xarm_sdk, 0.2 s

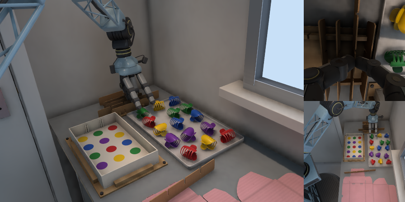R 850 172 51, -5 -8 -100, -49 -87 10, 0, tips 0 -10 174, 30 118 162, 0 9 176, -30 118 162. Base. Camera 47 -392 527, 77 45 -46, 47 -88 -8
arm.set_servo_cartesian([850.3, 171.6, 51.0, 174.4, 0.4, -29.3])
arm.set_gripper_position(0)
arm.move_thumb(0.0, -10.2, 174.3)
arm.move_index(30.3, 118.5, 162.3)
arm.move_middle(0.0, 8.6, 175.8)
arm.move_ring(-30.3, 118.5, 162.3)
base.move(0.0, 0.0, 0.0)

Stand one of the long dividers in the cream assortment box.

arm.set_servo_cartesian([847.2, 169.5, 82.2, 174.5, 0.4, -28.3])
arm.move_thumb(0.0, 8.4, 164.5)
arm.move_index(30.3, 110.3, 168.4)
arm.move_middle(0.0, -21.1, 159.0)
arm.move_ring(-30.3, 110.3, 168.4)
